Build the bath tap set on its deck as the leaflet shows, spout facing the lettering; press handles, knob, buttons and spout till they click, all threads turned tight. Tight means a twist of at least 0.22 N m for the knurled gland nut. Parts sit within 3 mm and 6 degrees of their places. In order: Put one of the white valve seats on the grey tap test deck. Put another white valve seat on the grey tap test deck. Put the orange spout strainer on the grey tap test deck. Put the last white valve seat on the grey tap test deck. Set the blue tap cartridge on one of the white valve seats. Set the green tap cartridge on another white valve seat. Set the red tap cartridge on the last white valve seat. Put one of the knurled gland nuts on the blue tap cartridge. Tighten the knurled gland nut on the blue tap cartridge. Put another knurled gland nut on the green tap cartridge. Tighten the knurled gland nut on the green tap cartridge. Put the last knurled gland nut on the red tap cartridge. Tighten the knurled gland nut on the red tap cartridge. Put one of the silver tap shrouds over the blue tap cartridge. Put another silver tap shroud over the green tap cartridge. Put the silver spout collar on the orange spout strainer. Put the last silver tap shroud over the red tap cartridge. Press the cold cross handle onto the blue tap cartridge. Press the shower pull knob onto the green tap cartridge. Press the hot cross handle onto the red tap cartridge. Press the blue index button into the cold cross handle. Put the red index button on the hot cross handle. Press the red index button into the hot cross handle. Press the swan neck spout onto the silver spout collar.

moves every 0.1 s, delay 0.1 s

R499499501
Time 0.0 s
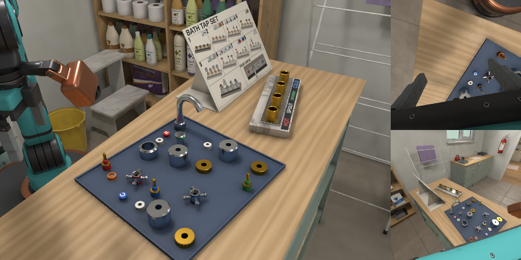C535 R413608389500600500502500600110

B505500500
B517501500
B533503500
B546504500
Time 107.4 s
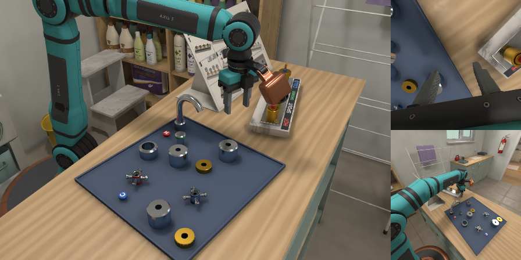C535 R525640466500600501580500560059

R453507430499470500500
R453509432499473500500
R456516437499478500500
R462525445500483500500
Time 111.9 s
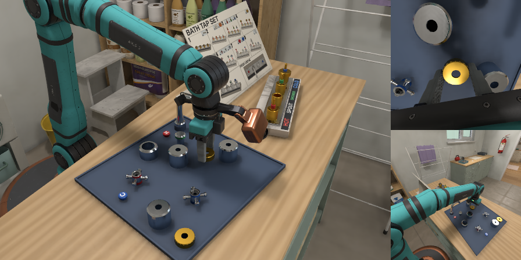C535 R504652434500600500540500592044

R542475559501456500500
R542483560501451500500
R540487557501449500500
R538489555501448500500
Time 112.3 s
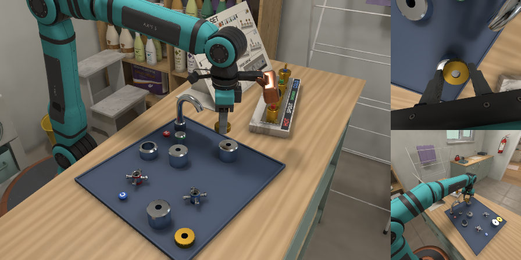C535 R517642451499600499497501600044

R536490553501448500500
R534490551501448499500
R534491550501448499500
R533491549501448500500
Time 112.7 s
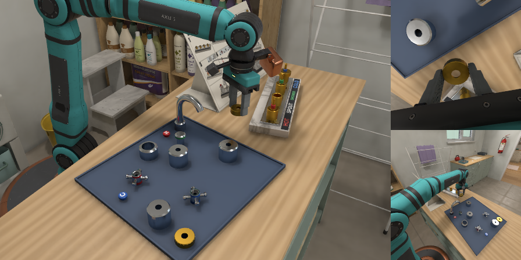C535 R529639468499600499444500583044

R534491548501448500500
R533491548501448500500
R534491548501449500500
R534490549500449500500
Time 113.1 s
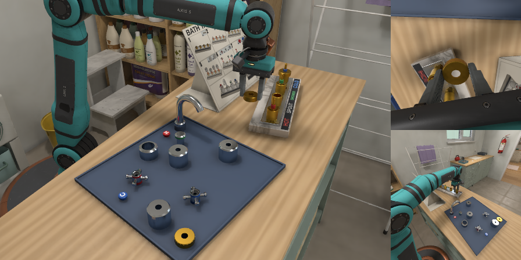C535 R540636483500600500408500538044

R535490551500449500500
R536490553500448500500
R539489556500448500500
R541490558500449500500
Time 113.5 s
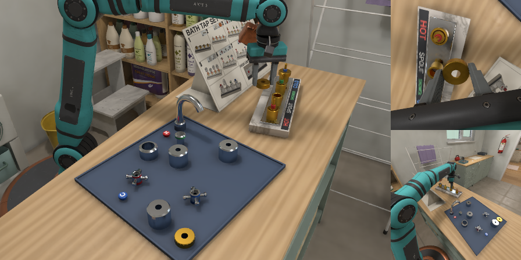C535 R551633498500600499402500483044

R542491560501453500500
R541494559501458500500
R533502549501468500500
R524509536500478500500
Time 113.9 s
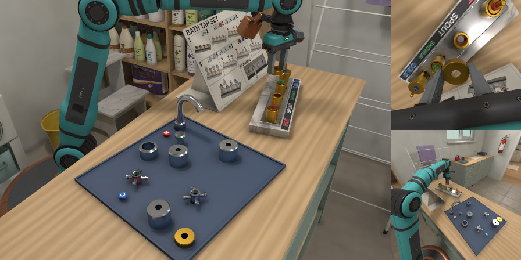C535 R565631516500600500424500435044

R513509520500488499500
R506505510
hold
hold
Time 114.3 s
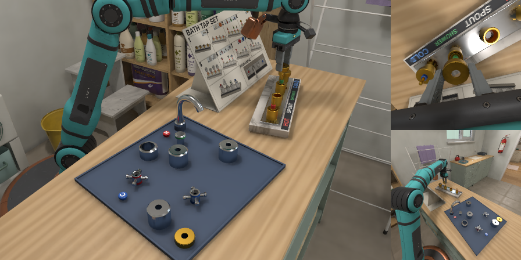C535 R571634526500600500438500421044

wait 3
R499499499
R499499498
hold
hold
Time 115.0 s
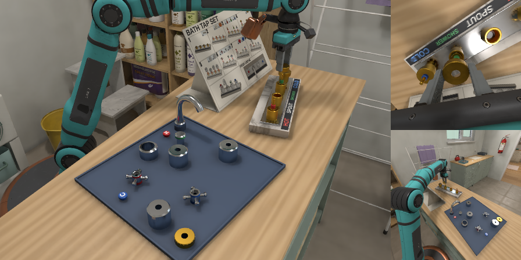C535 R572634526500600500438500421044

hold
R500507499
R501516498
R501524498
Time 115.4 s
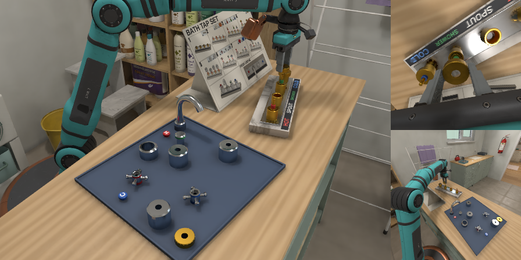C535 R572635525500600500438500421044

R500526498
R499523499
R499519500
R499515500
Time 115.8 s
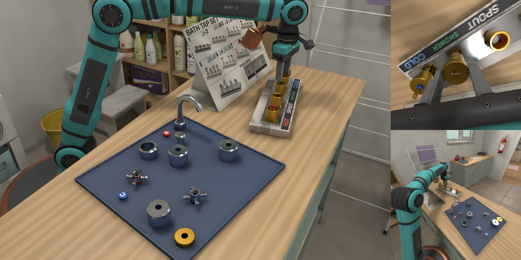C535 R572643525500600500438500421044

R499513500
R499509500
hold
hold
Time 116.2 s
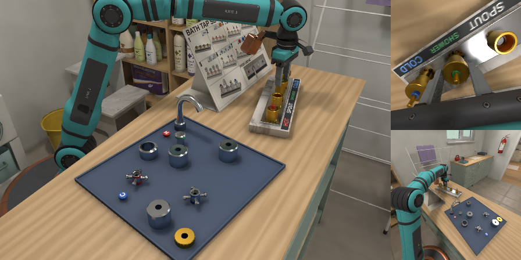C535 R572648525500600500438500421044

hold
R499500500500523500500
R499500500500546500500
R499500499500565500500
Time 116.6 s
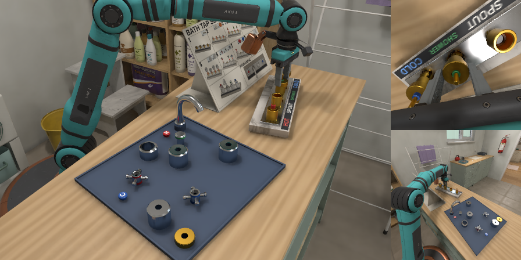C535 R572648525500600500430500428044

R499500499500573500500
R499500499500575500500
R499500499500576500500
R499499499500576500500
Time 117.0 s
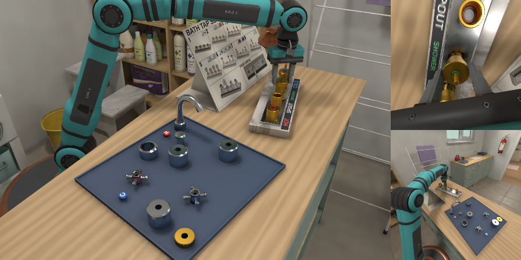C535 R572648525500600500400500498044

R498499500500576500500
R498499500500576500500
R498499500500576500500
R498499500500576500500
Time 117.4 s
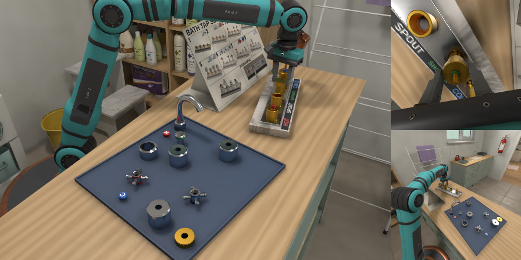C535 R572648525500600500431500573044

R498499500500576500500
R498499500500576500500
R498499500500576500500
R498499500500575500500
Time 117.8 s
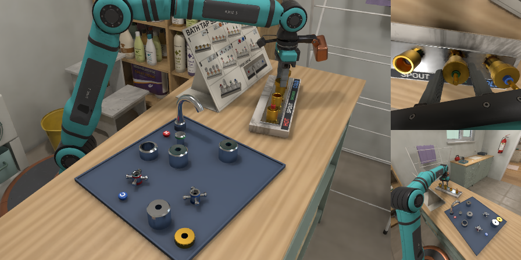C535 R572648525500600500508500600044

R498499500500575500500
R498499500500575500500
R498499500500576500500
R498499500500576500500
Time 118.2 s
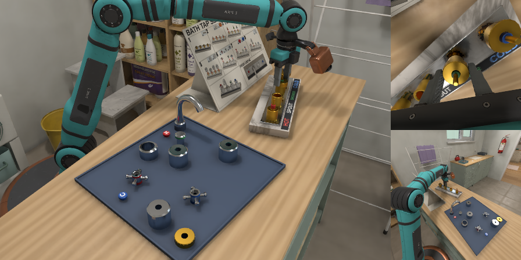C535 R572648525500600500579500561044

R498499500500576500500
R499499500500576500500
R499499500500575500500
R499499500500573500500
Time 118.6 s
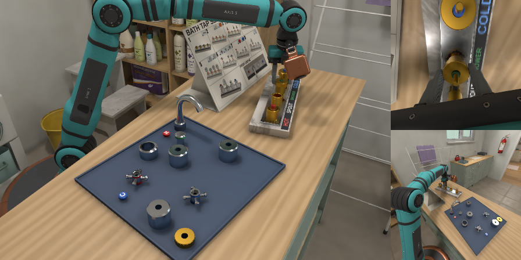C535 R572648525500600500598500482044

R499499500500554500500
R499499500500532500500
hold
hold
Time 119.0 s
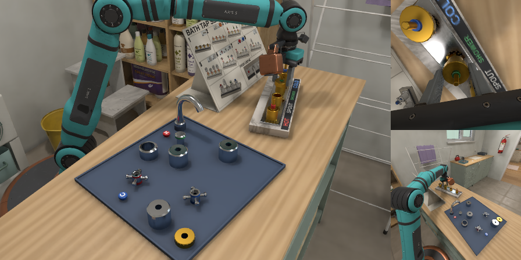C535 R572648525500600500573500432044

hold
hold
R498499500500500500513
hold
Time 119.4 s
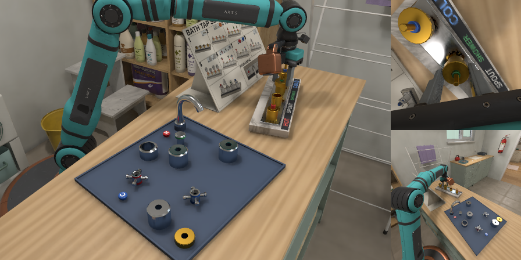C535 R572648525500600500572500431046

hold
hold
R499498500500498500500
R499498500500479500500
R499499501500457500500
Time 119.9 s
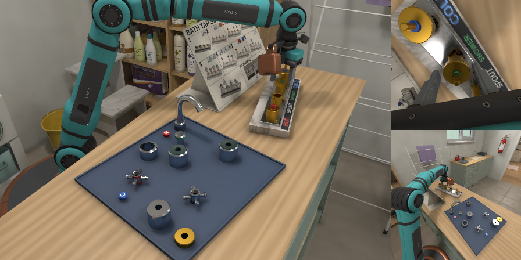C535 R572648525500600500573500432057

R499499501500438500500
R499499500500429500500
R498498500500426500500
R498498499500425500500
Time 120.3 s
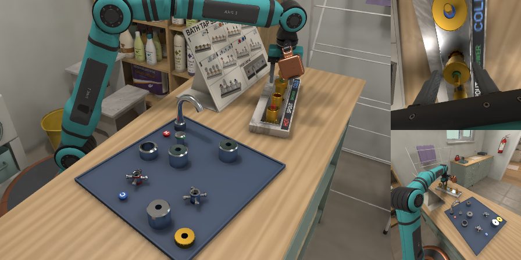C535 R572648525500600500599500489057

R498499499500424500500
R498499499500424499500
R498499499500424499500
R499498499501425499500
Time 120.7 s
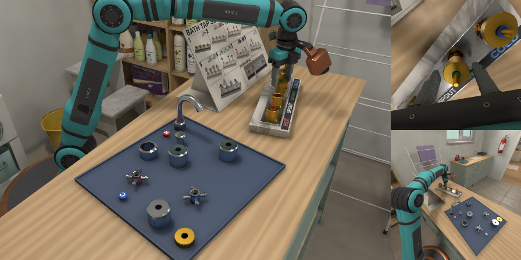C535 R572648525500600500575500567057

R499498499501425500500
R500499499500425500500
R499499499500424500500
R499499499500424500500
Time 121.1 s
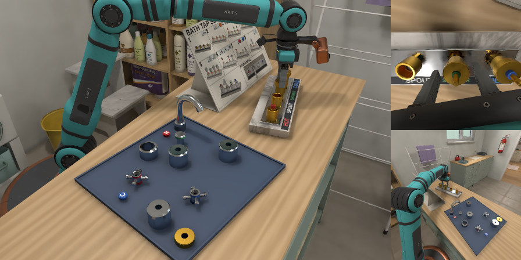C535 R572648525500600500501500600057

R499498499501424500500
R500499499501425500500
R500499499501425500500
R500499499500425500500
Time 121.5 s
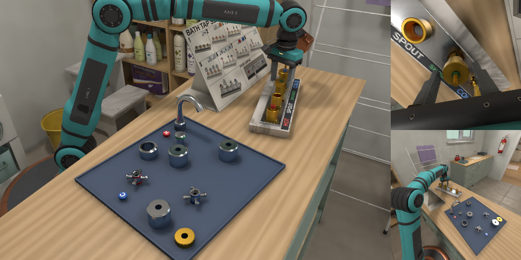C535 R572648525500600500427500568057

R500499500500424500500
R500498500500424500500
R500498500500424500500
R500498500500425500500
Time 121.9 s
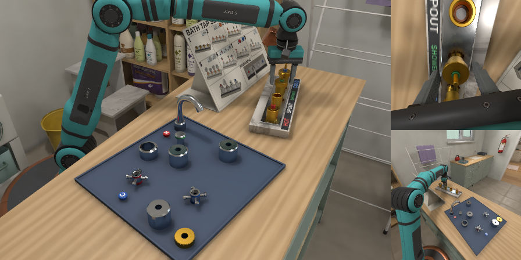C535 R572648525500600500400500491057

R500499501500426500500
R500499501500444501500
R500499500500466501500
hold
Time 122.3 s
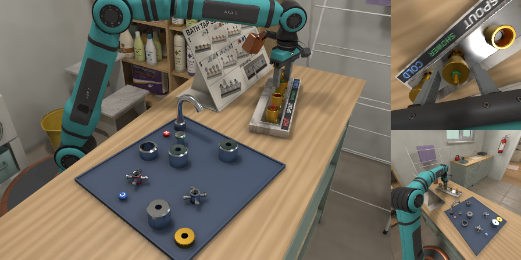C535 R572648525500600500433500426057

hold
hold
hold
R499499500500500500460
R499499500500500500460
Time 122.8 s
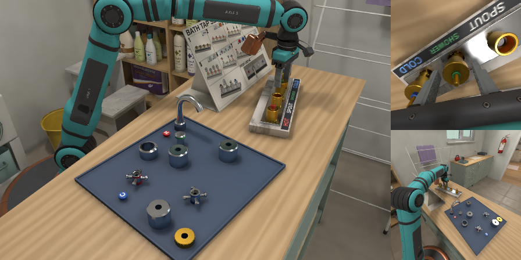C535 R572648525500600500438500421057

R499499500500500499460
R499499500500500499490
R499499500500502500490
R499499500500519500490
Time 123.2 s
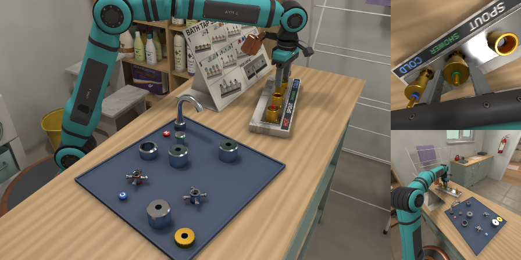C535 R572648525500600500438500421044

R499499500500541500500
R498499500500561500500
R498499500500570500500
R498499500500574500500
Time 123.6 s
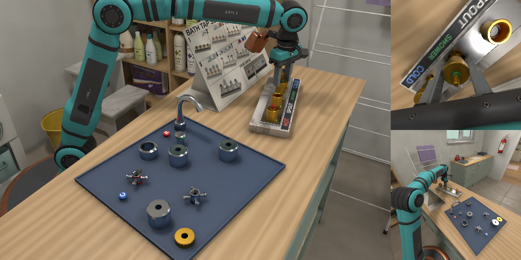C535 R572648524500600500415500447044

R498499500500575500500
R498499500500575500500
R498499500500575500500
R498499500500576500500
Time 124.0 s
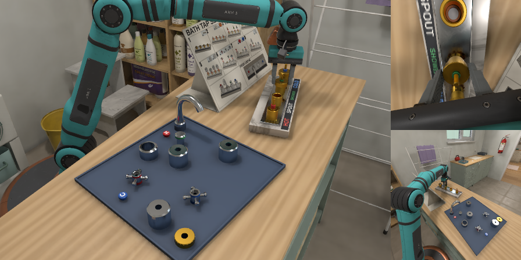C535 R572648524500600500403500525044

R498499500500576500500
R498499500500576500500
R498499501500575500500
R499499501500575500500
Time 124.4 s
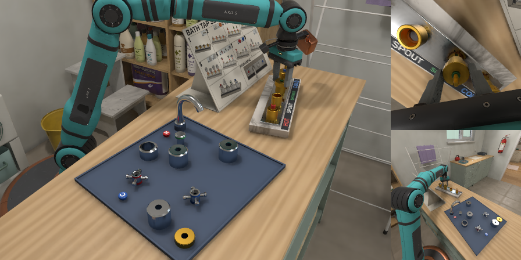C535 R572648525500600500454500589044

R499499501500576500500
R499499501500576500500
R499499500500576500500
R499499500500575500500
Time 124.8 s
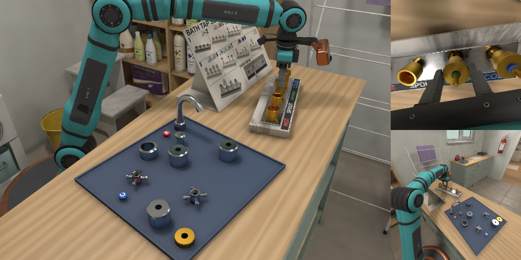C535 R572648525500600500535500594044

R499499500500575500500
R499499500500576500500
R499499500500576500500
R499499500500576500500
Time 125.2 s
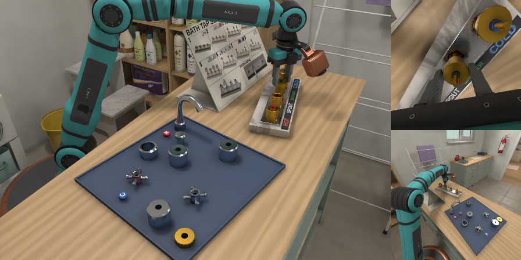C535 R572648525500600500593500537044

R499499500500575500500
R499499500500575500500
R499499500500559500500
R499499500500537500500
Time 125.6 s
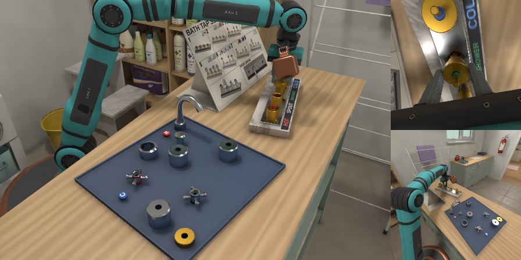C535 R572648525500600500590500457044

hold
hold
hold
hold
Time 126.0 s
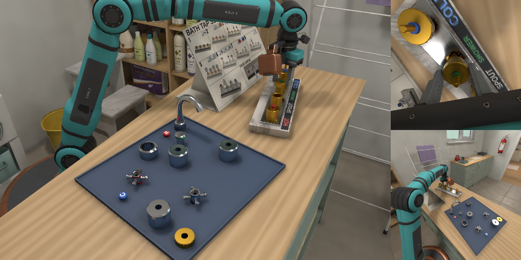C535 R572648525500600500572500430044

R498499500500499500512
hold
hold
R499498500500500500500
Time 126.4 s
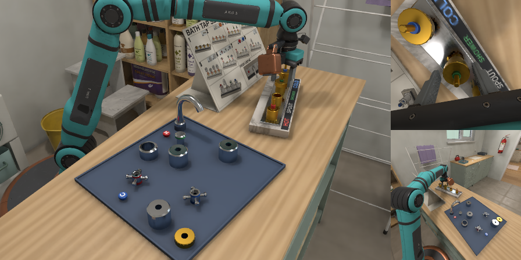C535 R572648525500600500572500430056

R499499500500499500500
R499498500500484500500
R499499500500461500500
R498498500500441500500
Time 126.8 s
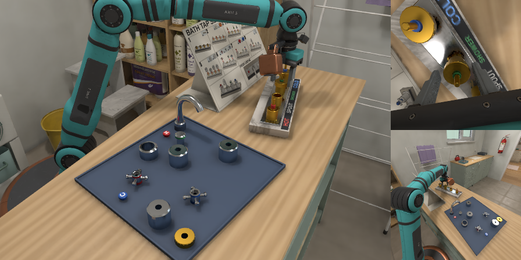C535 R572648525500600500577500436056

R498499500500430500500
R498499499500426500500
R498499499500425499500
R498499499500424499500
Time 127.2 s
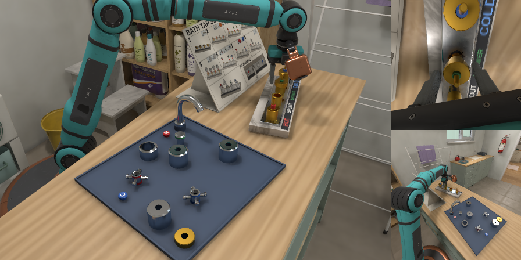C535 R572648525499600500600501506056

R498498499500424499500
R498498499500424500500
R499498499500425500500
R499499499501425500500
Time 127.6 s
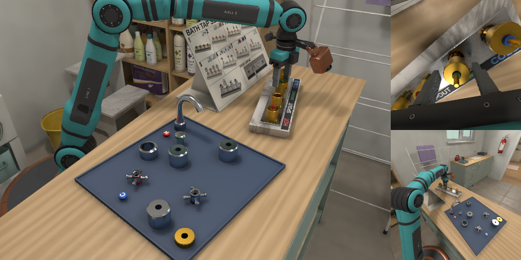C535 R571648525500600500563500578056

R499499499501425500500
R499499499501424500500
R499499499500424500500
R500498499500424500500
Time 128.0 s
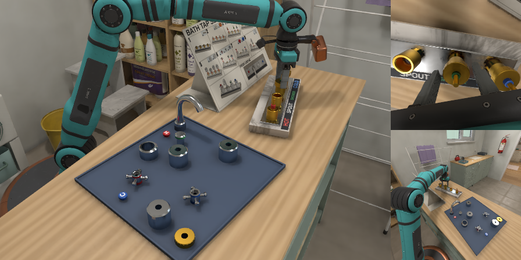C535 R571648525499600500484500599056

R500498499501425500500
R500498499501425500500
R500499499501425500500
R500499500500424500500
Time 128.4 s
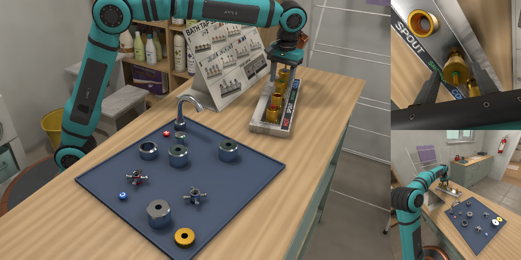C535 R572648524500600500416500555056

R500499500500424500500
R500499500500424500500
R500499500500425500500
R500499500500425500500
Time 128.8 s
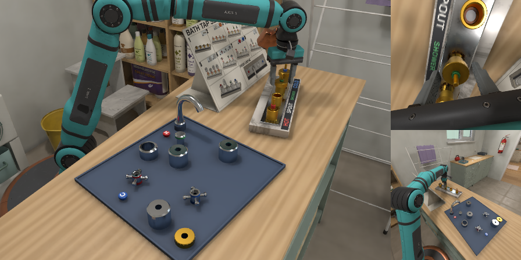C535 R572648524500600500403500474056

R500498501500439500500
R500498501500461501500
hold
R499499500
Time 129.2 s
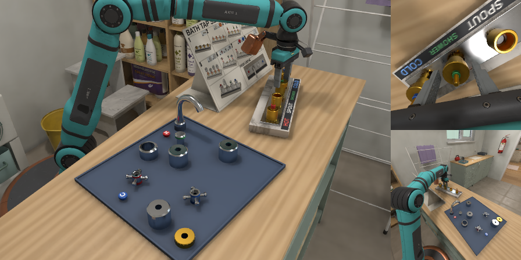C535 R572648525500600500437500423056

hold
hold
R499499500500501500460
R499499500500501499460
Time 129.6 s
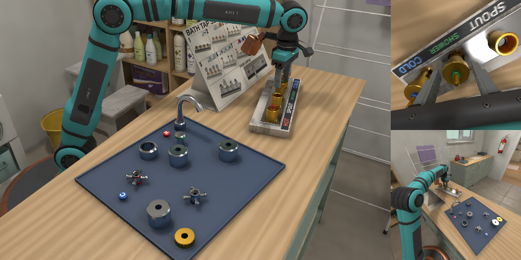C535 R572648525500600500439500421056

R499499500500500499460
R499499500500500500490
R499499500500500500490
R499499500500514500490
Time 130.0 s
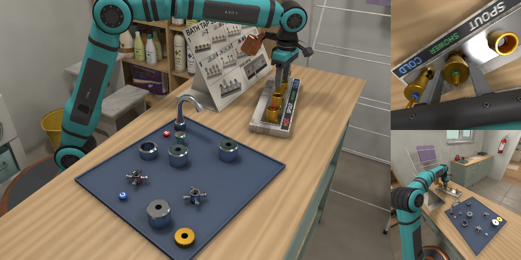C535 R572648525500600500438500421045

R499499499500537500500
R499499499500558500500
R499499499500569500500
R498499499500573500500
